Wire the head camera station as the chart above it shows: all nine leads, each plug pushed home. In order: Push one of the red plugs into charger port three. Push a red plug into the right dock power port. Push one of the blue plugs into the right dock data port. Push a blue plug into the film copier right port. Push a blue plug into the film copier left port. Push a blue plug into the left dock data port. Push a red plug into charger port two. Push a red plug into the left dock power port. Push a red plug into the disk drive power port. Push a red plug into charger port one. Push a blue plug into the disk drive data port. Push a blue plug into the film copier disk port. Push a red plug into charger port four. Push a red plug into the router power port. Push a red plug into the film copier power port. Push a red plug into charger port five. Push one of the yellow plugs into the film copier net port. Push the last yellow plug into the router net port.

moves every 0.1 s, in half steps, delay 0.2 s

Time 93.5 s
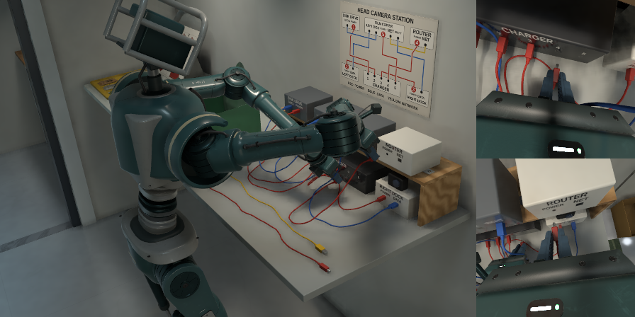C527 R583681591550581530550501413011e542619503 L563720624550582529550501413011e485638651

R516500507 L514500508
R513498507 L513500507
R513500507 L513500507
R514500508 L512500509
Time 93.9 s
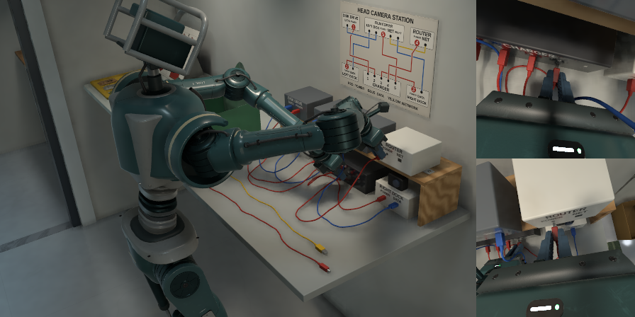C527 R589681593550581530550501413011e543619506 L567720629549582528550500413011e485640651

R517500509 L516500512501500497500
R519500510 L519500514
R523500512 L522500515
R527502515 L525500516
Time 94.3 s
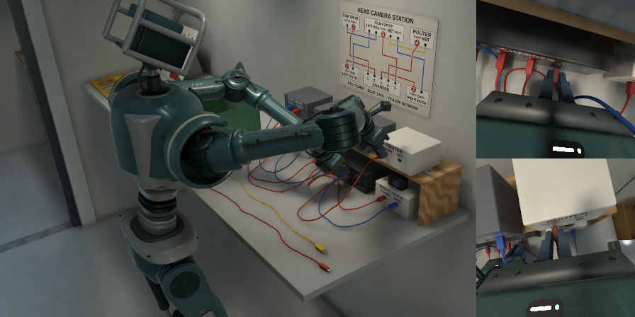C527 R590681594549582529550501413011e543619508 L568720629549583528549500413011e485641650

L522500515
hold
hold
hold
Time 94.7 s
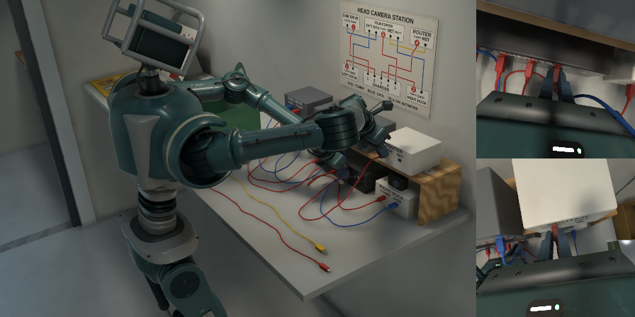C527 R591681594549583529550500413011e544619509 L569720630549583528549500413011e486642649

R512500505 L511500508
R505500502 L502500503
R500500500 L499500503
R499500498 L498500501
L498498501
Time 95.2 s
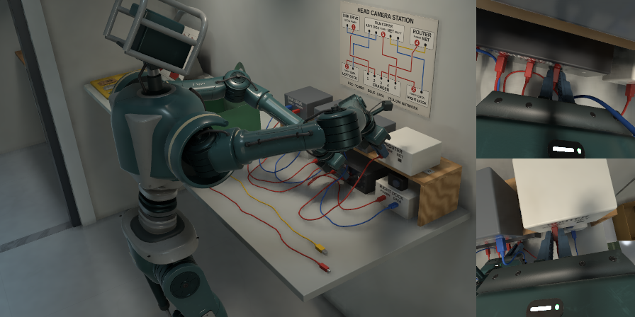C527 R591681594549582529550501414011e543619508 L569720630550582528549500413011e485641650

hold
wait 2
R499500498500502500510 L496498500501500502510
hold
L497498499
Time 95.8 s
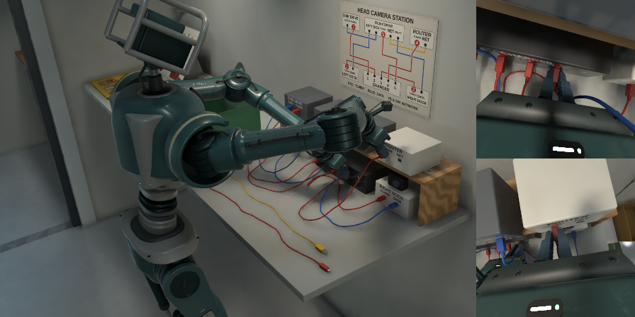C527 R591681594550581530550501414011e543619507 L569720630550582528549500413011e485641651

hold
hold
hold
hold
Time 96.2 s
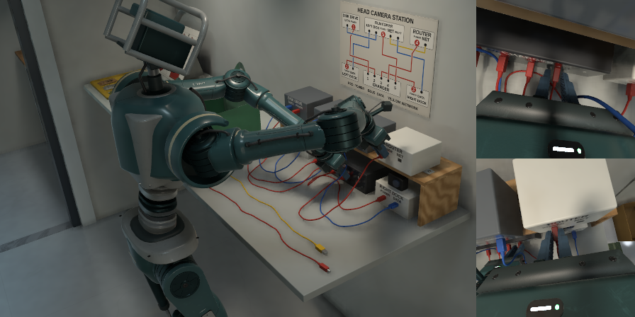C527 R591681594550581530550501413011e543619507 L569720630550582528549500413021e485640651

hold
R497498499 L497498499
R487488493 L482486492
R475476484 L463472486
R458470473500510500500 L435468490
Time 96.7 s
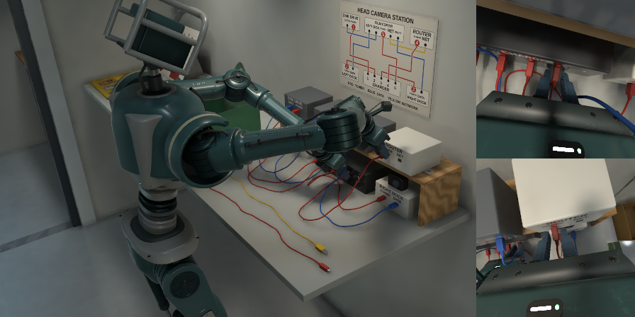C527 R590681594550581529550501413021e543619507 L569720629550582528549500413021e485640651

R443472463500520500500 L412466498
R440482458500526500500 L407460497
R438490454500532500500e489482483 L410452490500496500500
R437498453498534501500 L415446483498486501500
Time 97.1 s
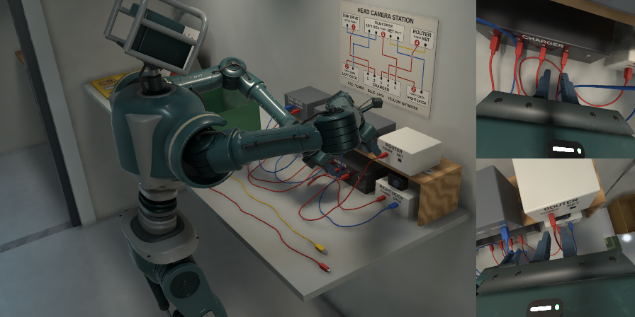C527 R582675588552581526543501410021e541617501 L555713628550582528549500413021e482631659

R436502451498534501500 L418440479498472501500
R438508450500534500500 L417438478501462502500
R440512446500536500500 L415442479501456502500e502458478
R446520443498536501500 L411452488501454502500
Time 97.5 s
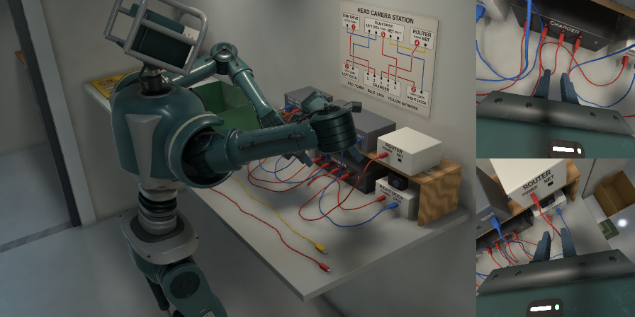C527 R569674580556581514523501403021e539614498 L538703625548582531555499417021e477621665

R451528445498534501500 L406466500501454502500
R455536443499534503500 L400486517499452503500
R461540442499534503500e502512495 L400506530499452503500
R468544442498534501500 L405524539501452502500
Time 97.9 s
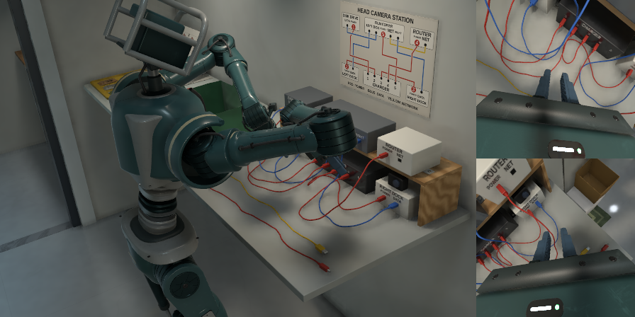C527 R555679566558581497494501400021e539615496 L516690623534582547581500442021e477613662

R474548441500534500500 L407536547501452502500
R481550444500532500500 L413538549500454500500
R482550446498532501500 L410540548500454500500
R483550448498534501500 L412538547501454502500
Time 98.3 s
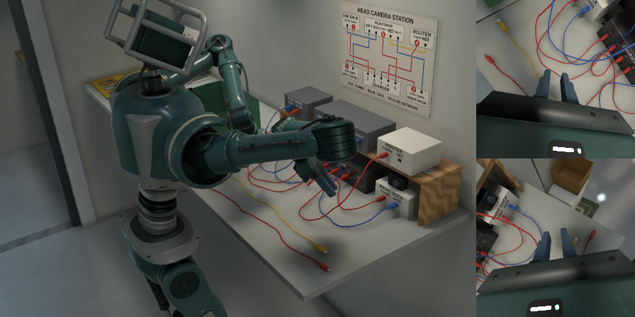C527 R548688553555582483468502405021e539619495 L495694631515582555597500474021e474616667

R480550447500534500500 L413538546501454502500
R475552443500534500500 L411540545499454503500
R472554442500532500500 L413542541498454501500e459528541
R474560446500532500500 L413548537500454500500e455536543
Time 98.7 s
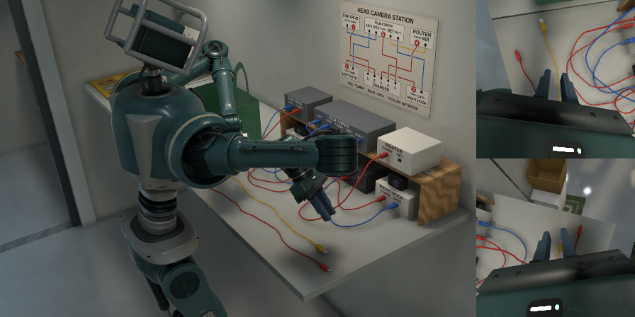C527 R544698543549582471447501415021e539627492 L478702641497582557600500505021e468623677

R479560454500532500500 L419552527501456502500e460542536
R487554468498528501500e496540493 L434550516501464502500e480522518
R495544482500520500500 L454542507500472500500e477536517
R498530492501512502500 L472528499500482500500
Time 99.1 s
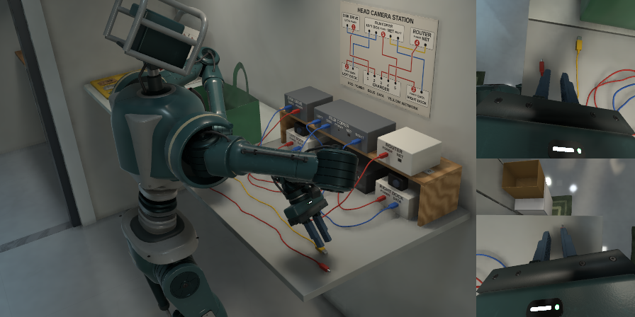C527 R538713530539582458426502433021e538634489 L457713650475582552590500543021e459631686

R499516498501506502500 L483516498500490500500
R500508500500504500500 L493508499500496500500
L497504499500498500500
hold
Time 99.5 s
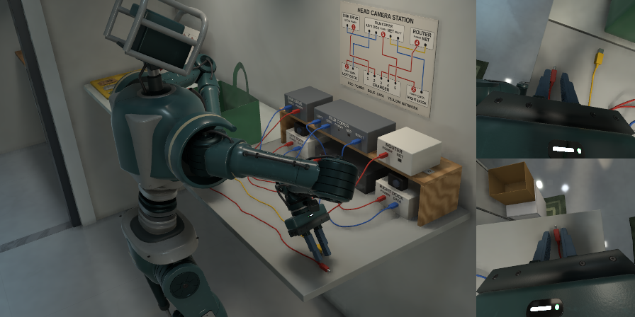C527 R537720527534582454419501442021e538639489 L449720651468582548583500556021e455637689

hold
R500518500 L500518500
R501536502 L503536501500498500500
R501534502 L503534501
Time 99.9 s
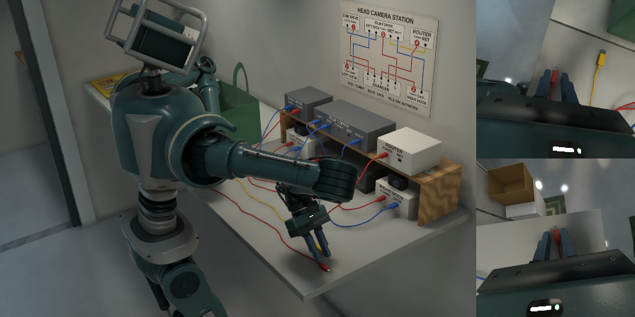C527 R537721527533582454418501443021e538639489 L449721651467582547582500557021e455637689

R500520500 L500520500e498524497
R500510500 L499510498e494518501
hold
R500500500
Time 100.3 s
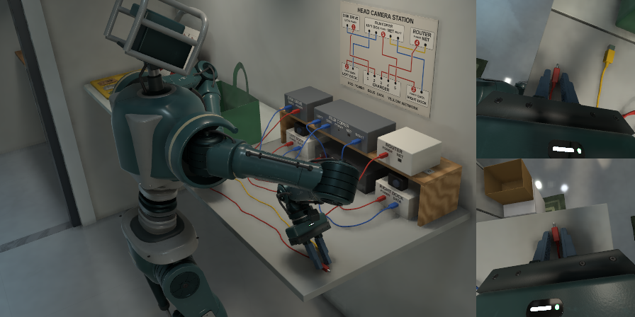C527 R538727527533582454418501443021e539642492 L449727651467582547582500558021e456643688

R500500500500500500479 L500500500500500500479
hold
hold
hold
